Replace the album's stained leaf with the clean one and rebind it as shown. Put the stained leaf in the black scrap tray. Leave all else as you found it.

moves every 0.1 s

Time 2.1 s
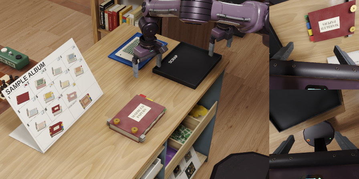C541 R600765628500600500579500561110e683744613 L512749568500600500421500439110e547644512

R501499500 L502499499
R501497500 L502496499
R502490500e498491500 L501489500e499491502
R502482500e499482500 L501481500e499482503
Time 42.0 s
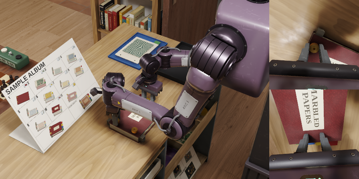C541 R514790563500600500417500556030e601726559 L480789533500600500514500599025e536725470

L501498500500445500500
L501498500500445500500
L501498500500445500500
L501498500500445500500
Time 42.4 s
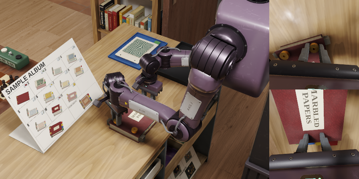C541 R514790563500600500417500556030e601726559 L480789533500600500444500583025e541727469

L501498500500445500500
L501498500500446500500
L501498500500446500500
L501498500500446500500
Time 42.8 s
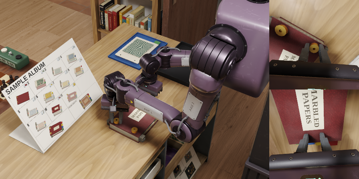C541 R514790563500600500417500556030e601726559 L480789533500600500400500504025e544727469

L501498500500446500500
L501498500500446500500
L501498500500445500500
L501498500500445500500
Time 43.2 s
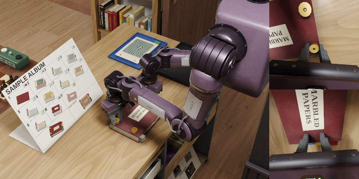C541 R514790563500600500417500556030e601726559 L480789533500600500423500436025e544727470

L501498500500446500500
L501498500500446500500
L501498500500446500500
L501498500500445500500
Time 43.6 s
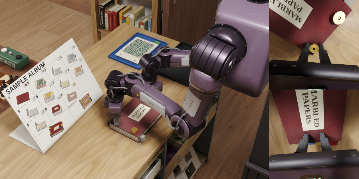C541 R514790563500600500417500556030e601726559 L480789533500600500506500400025e544726473

L501498500500445500500e496496518
L501498500500446500500
L501498500500446500500
L501498500500446500500e498496515
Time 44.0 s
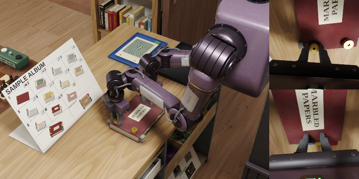C541 R514790563500600500417500556030e601726559 L480789533500600500571500430025e543725480

L501498500500446500500e498498507
L501498500500446500500e499499502
L501499500500446500500e500499501
L501499500500445500500e500500501
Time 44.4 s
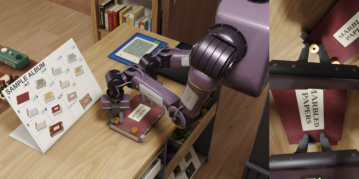C541 R514790563500600500417500556030e601726559 L480788533500600500600500505025e542724481

L501499499500445500500e500500501
L501499499500445500500e500500501
L501498500500449500500e499500500
L501494500500468501500
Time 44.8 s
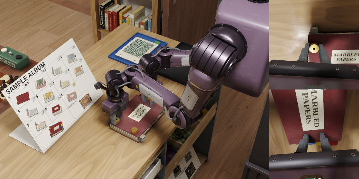C541 R514790563500600500417500556030e601726559 L480788533500600500557500582025e542724481

L501491500e493501494
L501493500500498500500e494501495
hold
hold
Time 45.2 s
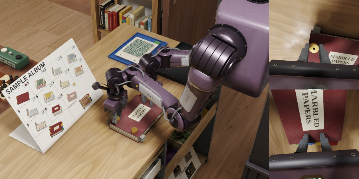C541 R514790563500600500417500556030e601726559 L480786533500600500548500588025e541725479

hold
L496496499500507500500
L490494497500515500500
L481496495500526500500
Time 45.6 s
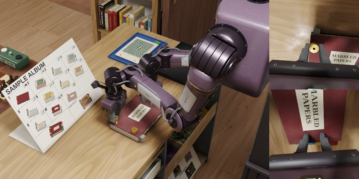C541 R514790563500600500417500556030e601726559 L479785533500600500554500584025e539725478

L473499493500537500500
L468500492501545500500
L467502492501549500500
L475509494501548501500
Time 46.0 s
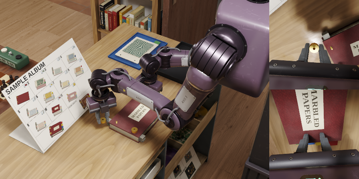C541 R514790563500600500417500556030e601726559 L464785529501600500595499530025e535723479

L486516497501544501500
L495522498500539501500
L499523499500534500500
L501521500500522500500
